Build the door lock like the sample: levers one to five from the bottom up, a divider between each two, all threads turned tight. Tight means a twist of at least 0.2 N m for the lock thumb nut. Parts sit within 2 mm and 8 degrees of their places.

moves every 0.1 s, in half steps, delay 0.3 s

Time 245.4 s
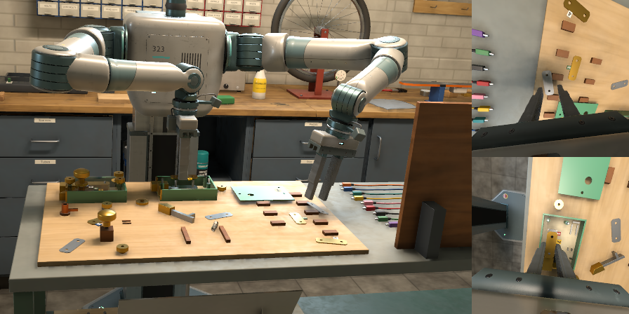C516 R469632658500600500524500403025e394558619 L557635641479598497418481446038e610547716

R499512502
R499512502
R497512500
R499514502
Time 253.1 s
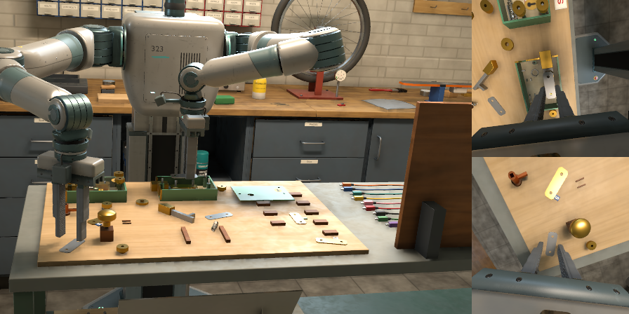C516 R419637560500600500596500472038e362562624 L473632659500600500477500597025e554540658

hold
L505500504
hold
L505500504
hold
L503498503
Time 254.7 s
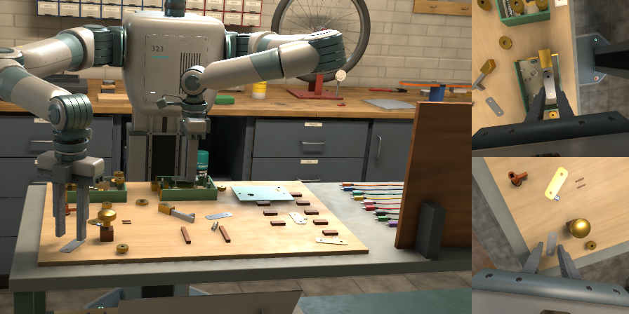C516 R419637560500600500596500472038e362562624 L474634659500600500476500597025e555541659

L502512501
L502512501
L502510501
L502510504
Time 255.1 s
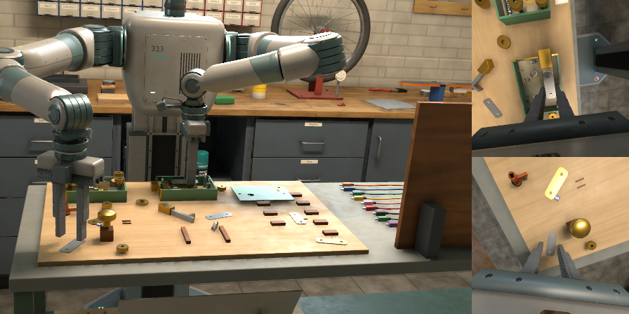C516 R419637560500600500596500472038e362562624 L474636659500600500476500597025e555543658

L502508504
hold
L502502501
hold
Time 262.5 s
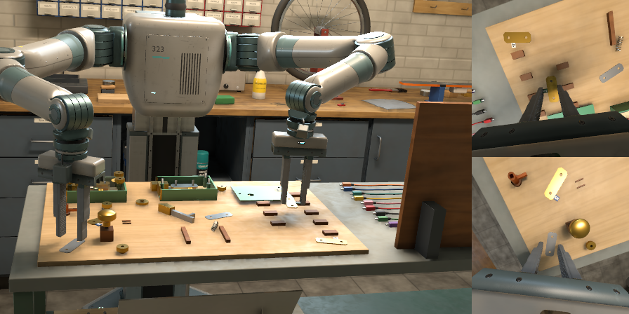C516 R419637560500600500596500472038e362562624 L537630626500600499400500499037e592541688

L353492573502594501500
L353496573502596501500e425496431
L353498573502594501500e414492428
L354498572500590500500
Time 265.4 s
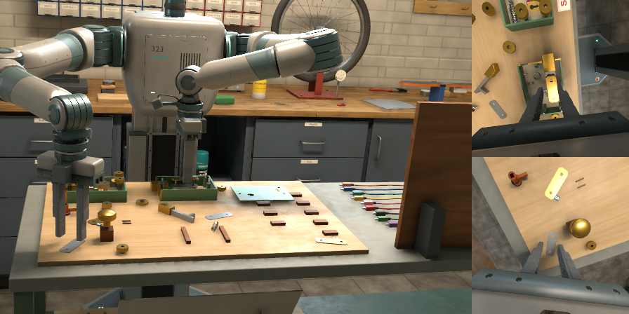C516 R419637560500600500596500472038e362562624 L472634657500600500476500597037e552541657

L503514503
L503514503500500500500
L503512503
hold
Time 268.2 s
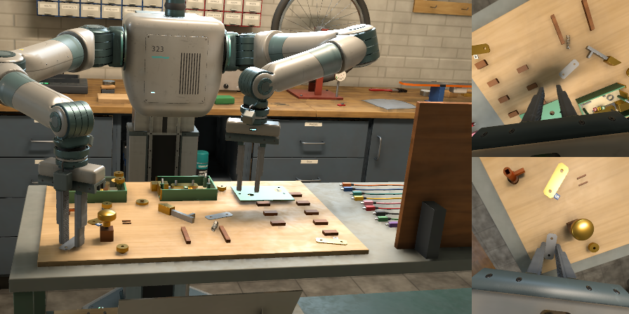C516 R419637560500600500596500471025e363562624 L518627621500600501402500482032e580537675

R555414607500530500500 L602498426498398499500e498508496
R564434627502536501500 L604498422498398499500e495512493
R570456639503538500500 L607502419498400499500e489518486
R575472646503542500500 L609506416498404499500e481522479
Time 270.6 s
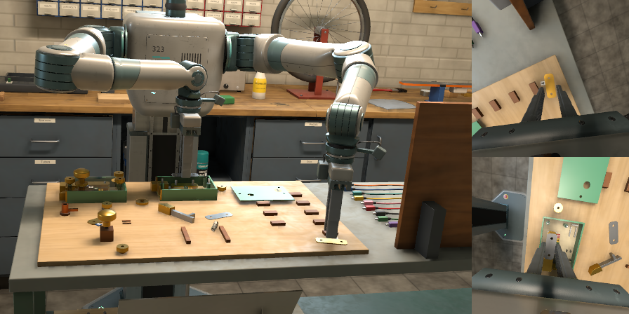C516 R471632659500600500524500403025e396558619 L560637589500600500496500400032e576548671

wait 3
L496496502
hold
hold
R499500502 L496498502
R497504500
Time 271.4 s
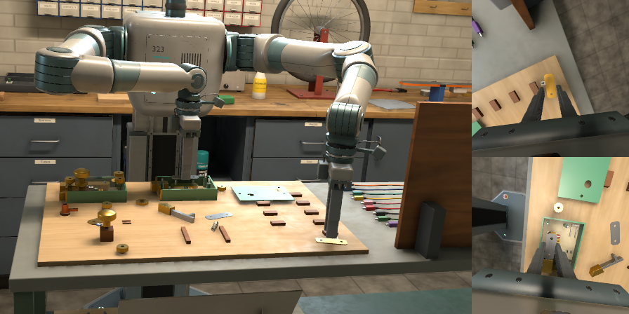C516 R471632659500600500524500403025e396558619 L560637589500600500496500400032e576548671

R497508500
R497510500
R499512502
R499512502 L497496503
R499512502
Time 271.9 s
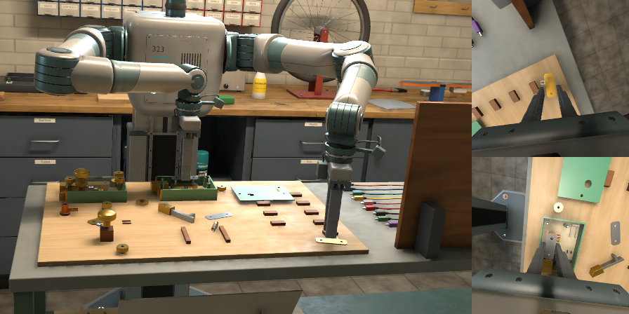C516 R470633658500600500524500403025e396559619 L560637589500600500496500400032e576548671

R499512502
R497512503
R497512503
R497510503
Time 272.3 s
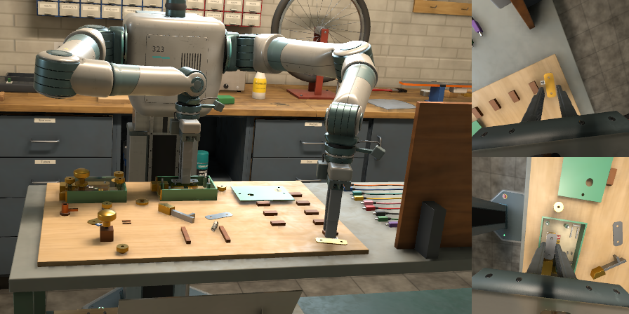C516 R471635658500600500524500403025e396561619 L560637589500600500496500400032e576548671

hold
hold
hold
hold
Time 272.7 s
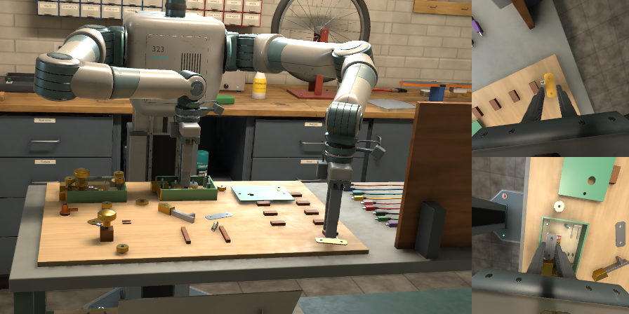C516 R470637658500600500524500403025e396562619 L560637589500600500496500400032e576548671

R499498502501500498510 L496504502
R499498502501500498507e493496499 L496512502
L496522502
R499496502 L496524502
R499486502 L497522503
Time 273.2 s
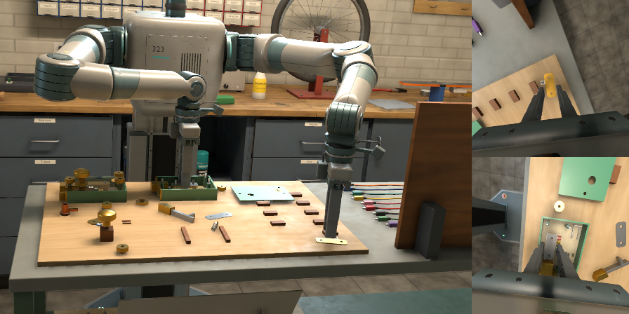C516 R471637658500600500524500403032e396562619 L560638589500600500496500400032e576548671

R497472500 L497516503
R489454491500498500500
R481444476500494500500
R460448447500486500500
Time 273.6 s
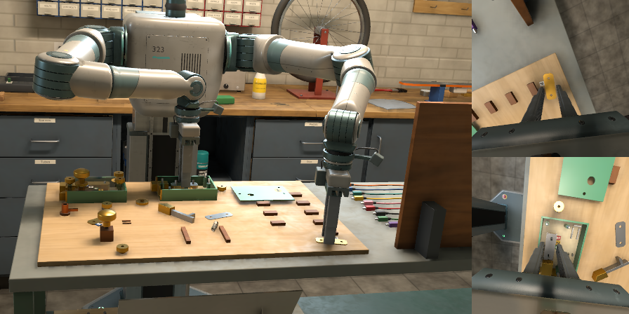C516 R471636658501600500524500403032e395560619 L559641589500600500496500400032e576550670

R439460420500478500506 L497500503500500500483
R420476396500472500500
R410486383499466502500 L497498500
R406494377499462502500e379492522
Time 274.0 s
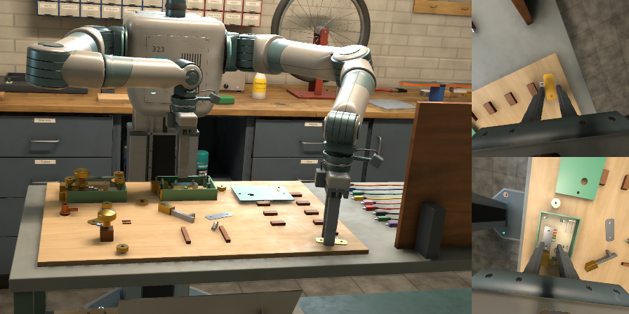C516 R466628652501600501530500405034e387555619 L559642589500600500496500400025e576551670

R408496376499460502500
R408498376499458502500
R408498376497458500500 L499496504
R409502377497460500500 L499488504
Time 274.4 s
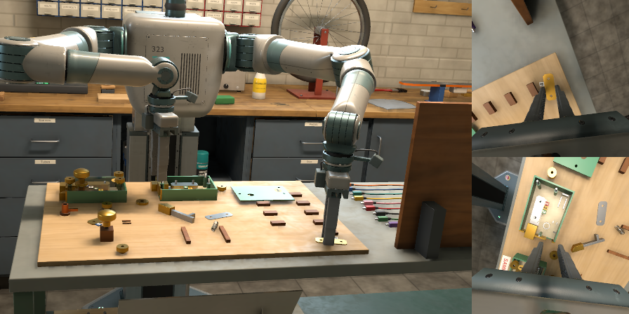C516 R452626632500600501548501412038e367554622 L559642589500600500496500400025e576551670

R411508381497464500500 L498474506500504500500
R419518393499468502500 L486450514500518500500
R431526410499474502500 L469430526500536500500
R448536434499480502500 L441426550500558500500
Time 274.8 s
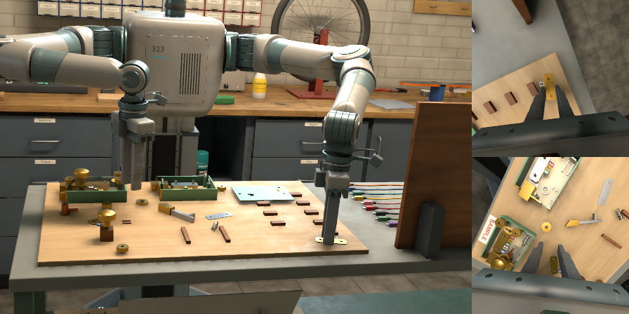C516 R436627610500600500568500426038e354554627 L559640589500600500495500400025e576550670

R466542457497486500500 L415436570500576500500
R481540476 L399454586500590500500
R492530491 L393470591500596500500e513468519
R498516496500498500500 L394484589503598500500
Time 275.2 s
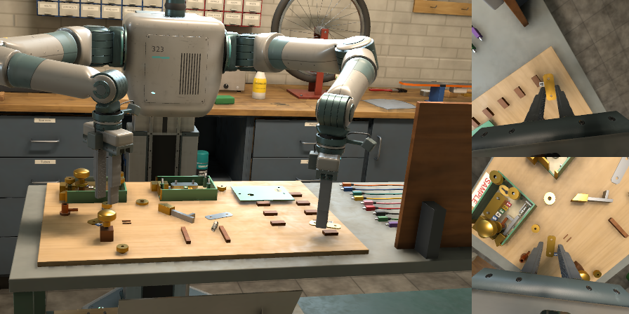C516 R428632599500600501575500434038e349558629 L552630595500600500470500405025e580543674

R500506500 L398490587503600500500
L401496584503600500500
R500500503 L403498581502600501500
L404498579502600501500
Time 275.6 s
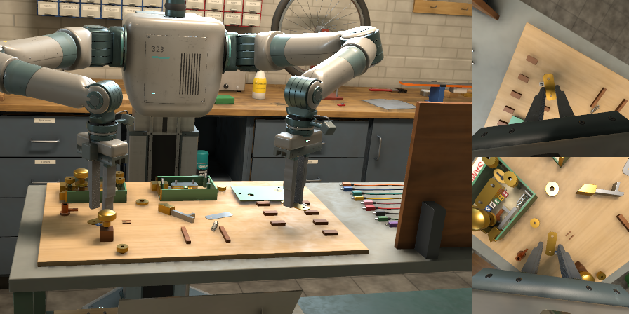C516 R427636598500600500576500435038e348560629 L533627610501600500421500439025e582538677

L406498578502600501500
L406498578502600501500e475494480
L406498578502598501500
L406500581502598501500
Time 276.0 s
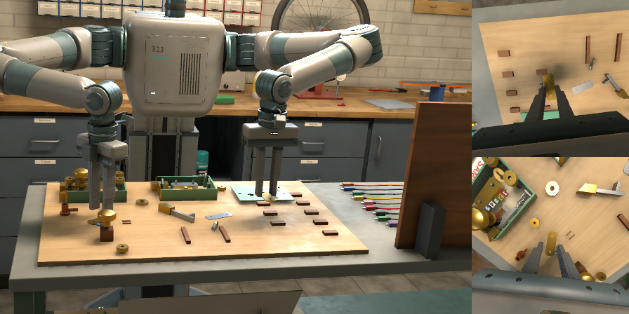C516 R427636598500600500576500435038e348560629 L519627621501600500401501483025e581537676

L406500581502598501500
L403500584502600501500
L398498584500600500500
L395498588500598500500e437498457
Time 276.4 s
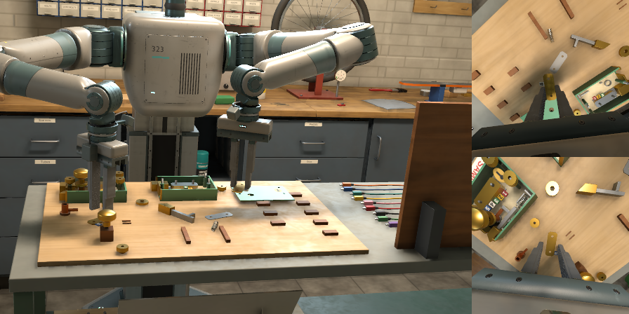C516 R427637598500600500576500435038e348560629 L504627633500600500407500537025e576536673

L394498589500594500500e427496453
L399502586502582501500e423498455
L408506578502570501500
L427516564502554501500
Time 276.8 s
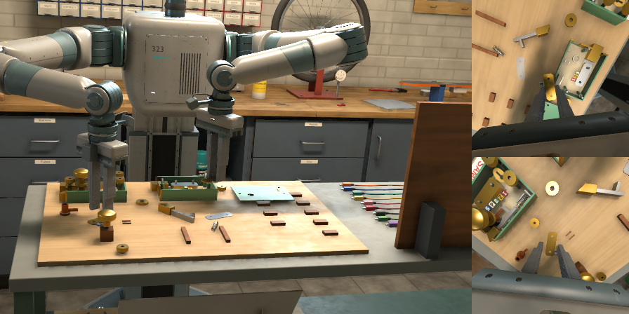C516 R427636598500600500576500435038e348560629 L485627648501600499445501584025e566536666

L447524547502540501500
L469526529502524501500
L485524516
hold
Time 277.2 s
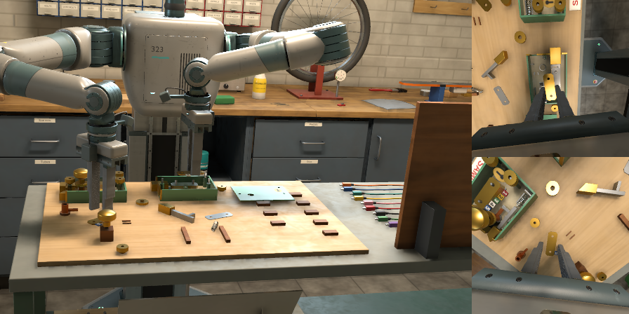C516 R427637598500600500576500435038e348560629 L474629657500600500471500596025e555536660

L499508504
hold
hold
hold
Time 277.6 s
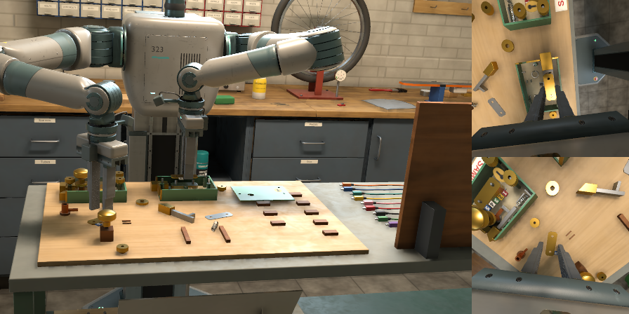C516 R427637598500600500576500435038e348560629 L472632659500600500476500597025e553539658

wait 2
R503498503 L505498504
Re508494496 L506498502
hold
L503500503
hold
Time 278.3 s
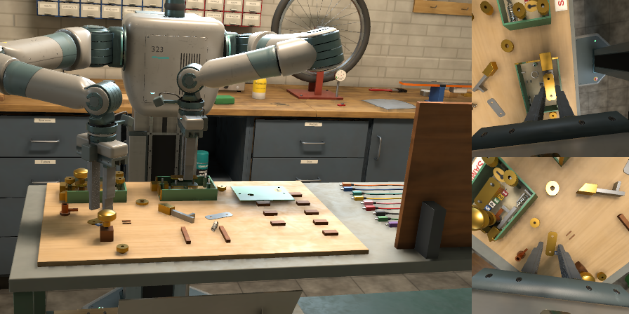C516 R427637598500600500576500435038e349560629 L472632659500600500476500597025e553539658

hold
hold
hold
L500500503
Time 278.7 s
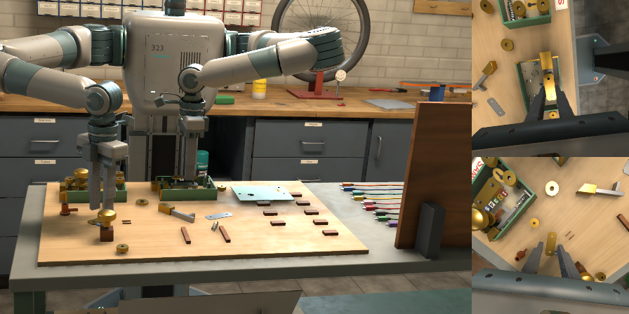C516 R427637598500600500576500435038e349559629 L473632659500600500476500597025e553539658

L500504503
L500508503
L500510503
L500512503497502500500
L500512503
L502510504
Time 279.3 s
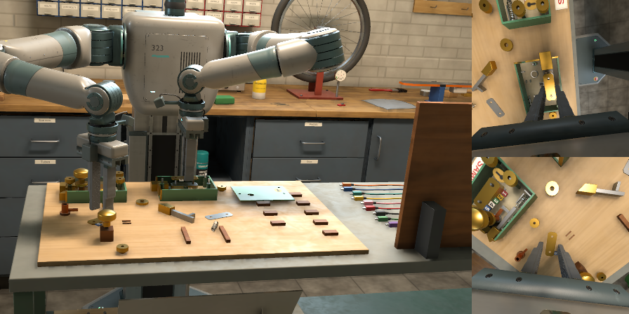C516 R427637598500600500576500435038e349559629 L473633659500600501476500597025e553540658

L500510503500500500500
L500510503
L500510503
L502508501
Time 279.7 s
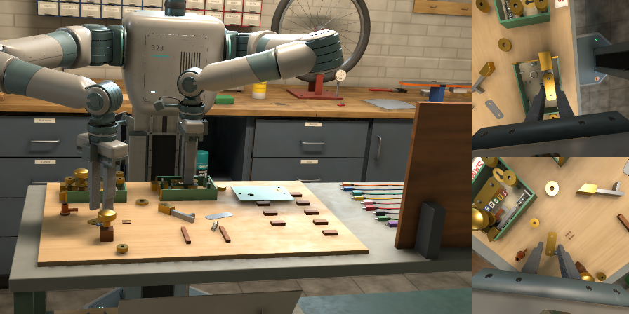C516 R427637598500600500576500435038e349559629 L473635659500600499476501597025e553541658

hold
hold
hold
L500500503500500500510
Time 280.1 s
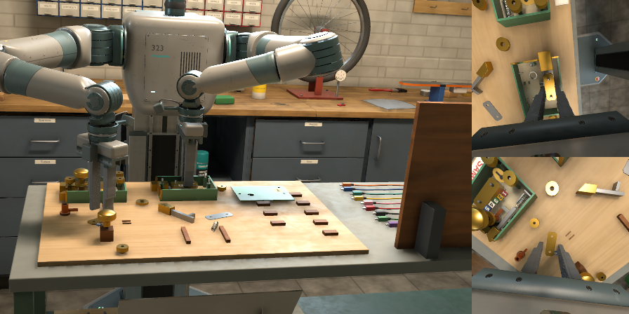C516 R427637598500600500576500435038e349559629 L473637659500600500476500597025e553543657

L500500503500500500505
hold
hold
hold
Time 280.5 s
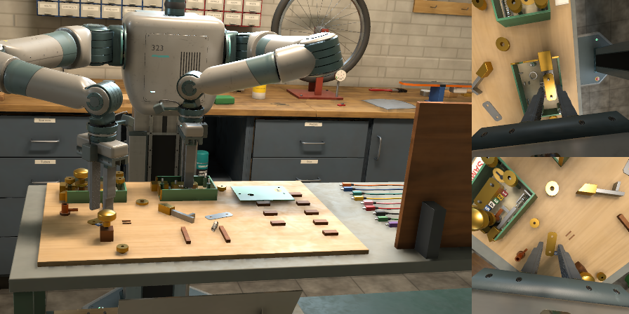C516 R427637598500600500576500435038e349559629 L472637659500600500476500597030e553543657

L503496503
L502490501
L502480501
L505468494499498502500
L511456483499496502500
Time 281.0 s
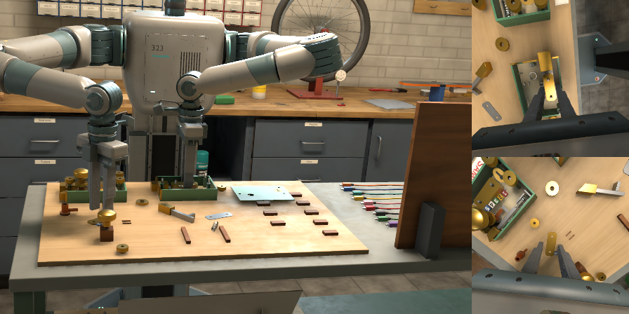C516 R427637598500600500576500435038e349559629 L472637659500600500476500597030e553543657

L526454459500490500500
L542464429500484500500
L557478402500476500500e542490524
L567490382500472500500
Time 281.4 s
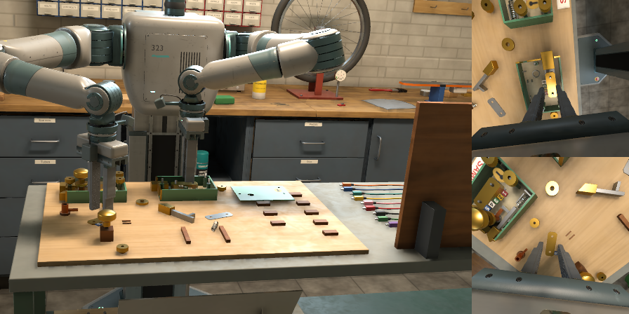C516 R427637598500600500576500435038e349559629 L474631656500600500474500597030e555539659

L571496375500468500500
L571500375498468499500
L566506384498470499508
L558514397498474499500
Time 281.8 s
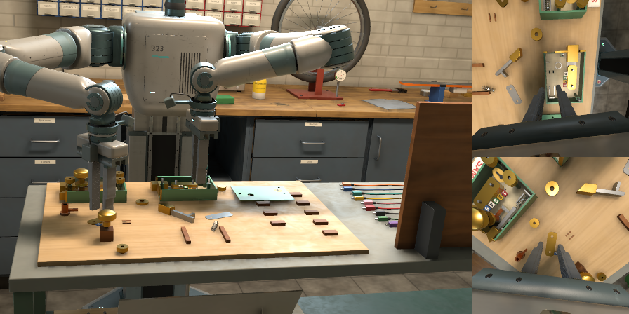C516 R427637598500600500576500435038e349559629 L483629639500600501461499592030e562538663

L546524419497480500500
L534532440497484500500
L522534464
L512530482
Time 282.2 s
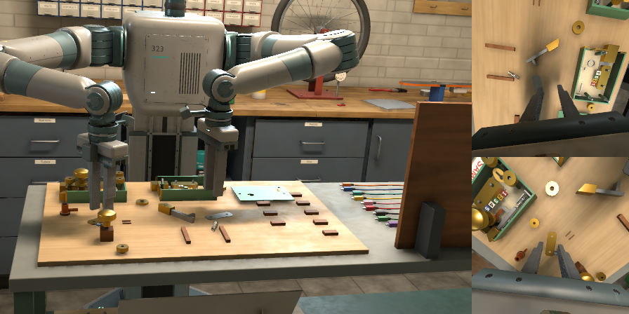C516 R427637598500600500576500435038e349559629 L493631621500600501447499585038e564542663

L505520494
hold
hold
hold
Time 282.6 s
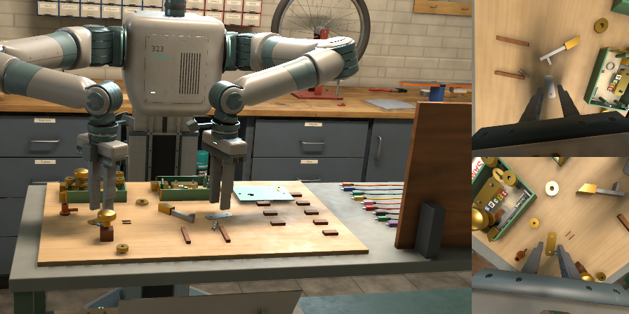C516 R427637598500600500576500435038e349559629 L496636617500600500444500583038e564545663

hold
L500506503500498500500e491498495
L500514503e491504495
L500522503e495512496
L500526503
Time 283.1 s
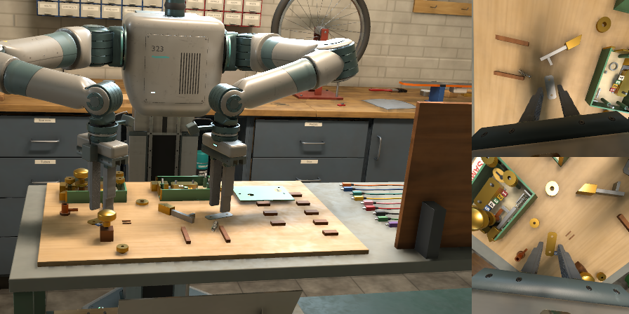C516 R427637598500600500576500435038e349559629 L496637616500600500444500583038e564546663

L502522501
L502518501
L500510503
L500504503
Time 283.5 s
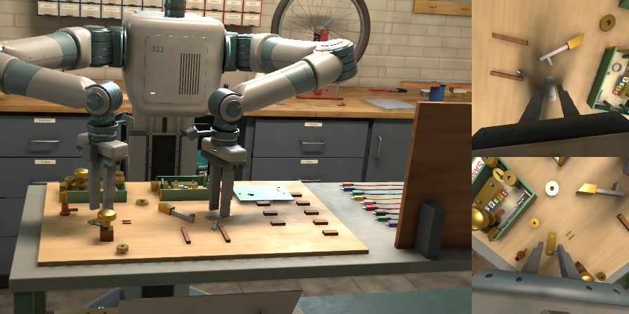C516 R427636598500600500576500435038e349559629 L496641616500600500443500582038e563547662

hold
L500502503500500500477
hold
hold
hold
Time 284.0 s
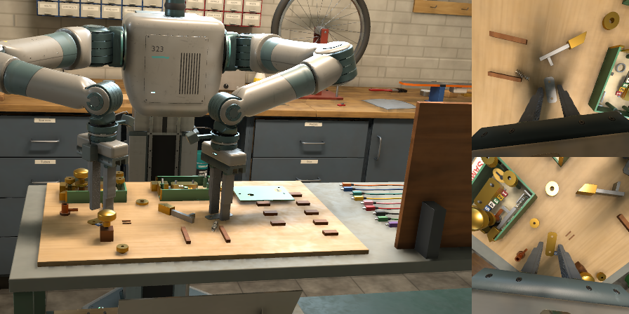C516 R427637598500600500576500435038e349559629 L496642616500600500443500582038e563548662

L502500504
L502490504
L501476506
L493452515500506500500
L483434530500510500500
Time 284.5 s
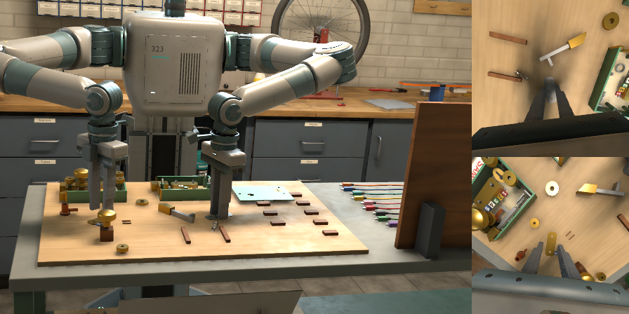C516 R427637598500600500576500435038e349559629 L496642616500600500443500582025e563548662

L466428560500518500500
L450436590500522500500
L436452613500528500500e487460500
L430468624500530500500
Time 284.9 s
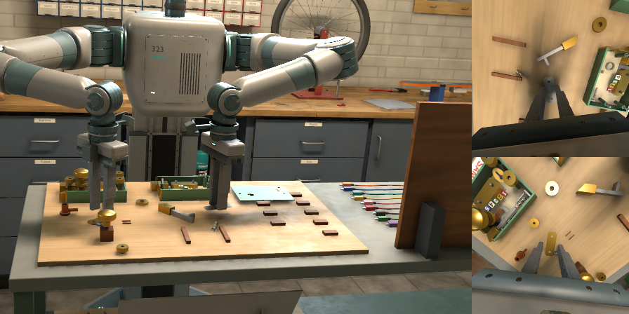C516 R427637598500600500576500435038e349559629 L493633620500600500447500585025e564543663

L428482627503532500500
L430492624503530500500
L436500613503526500500
L443508598502520501500
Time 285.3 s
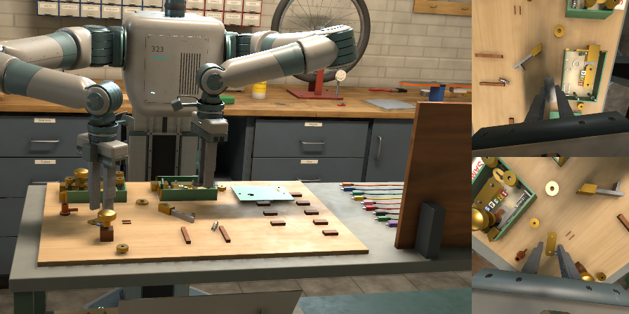C516 R427637598500600500576500435038e349559629 L483627638500600499461501592025e561537662

L457516578502516501500e461506481
L469524557
L482526535500506500500
L492524519
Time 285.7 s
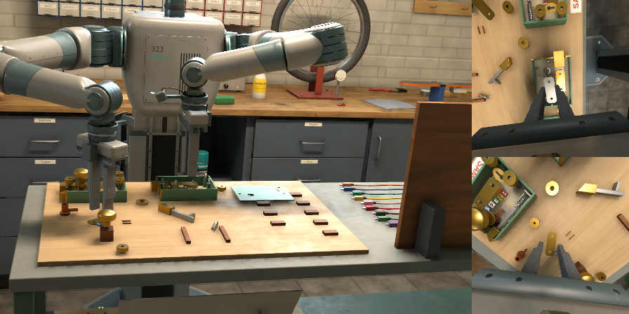C516 R427637598500600500576500435038e349559629 L473628654500600500473500596025e554537659

hold
hold
hold
hold
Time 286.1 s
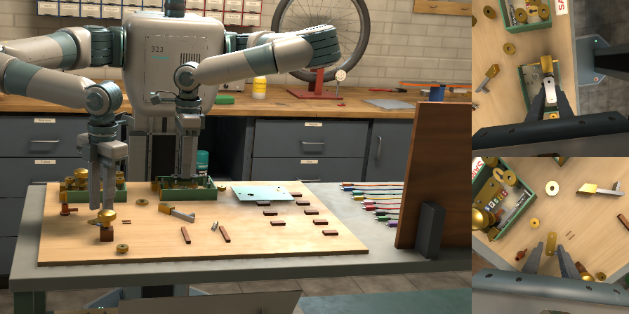C516 R427637598500600500576500435038e349559629 L471632658500600500476500597025e551538657

L502500501
L502504501
L502508501
L500510503
L500512503
L500512503
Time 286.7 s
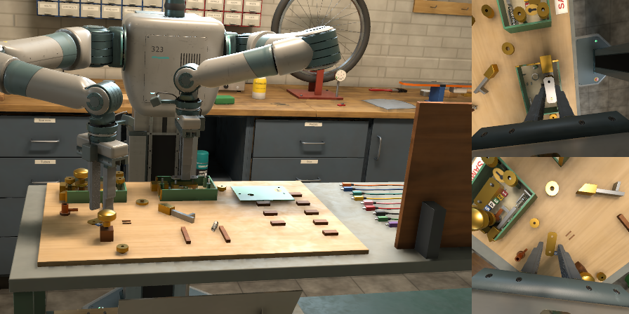C516 R427637598500600500576500435038e349559629 L471633658500600500476500597025e551539657

L502512501
L502510501
L502510501
hold
